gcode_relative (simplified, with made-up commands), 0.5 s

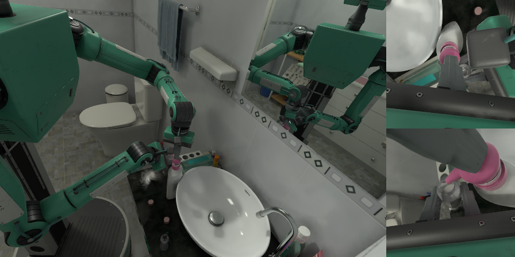R 486 101 181, 52 57 -63, 34 -82 -46, 30. L 513 48 251, -2 -7 -100, -96 26 0, 0. Base. Camera 487 -559 852, 10 80 -60, 99 -3 13

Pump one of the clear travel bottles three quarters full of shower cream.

T1 G91 G1 X0.7 Y-0.1 Z-0.4 A0.0 B0.0 C0.0 S24.3
T2 G91 G1 X0.9 Y-0.7 Z36.2
